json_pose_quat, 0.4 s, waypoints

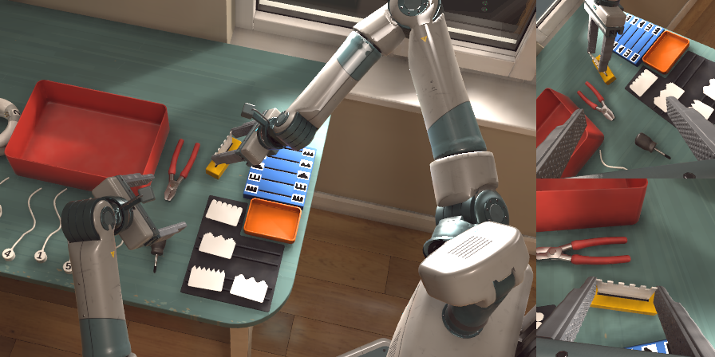R 626 -342 71, 64 -8 -77, -13 -99 0, 74. L 641 -68 248, -14 -64 -76, -82 50 -27, 104. Camera 229 517 1561, 16 -47 -87, -93 -37 3
{"right": {"position": [0.626, -0.342, 0.071], "rotation": [0.023, 0.938, -0.059, 0.340], "gripper": 0.074}, "left": {"position": [0.641, -0.068, 0.248], "rotation": [0.218, 0.420, -0.838, 0.270], "gripper": 0.104}}

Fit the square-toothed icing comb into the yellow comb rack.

{"right": {"position": [0.625, -0.342, 0.061], "gripper": 0.060}, "left": {"position": [0.641, -0.067, 0.249]}}
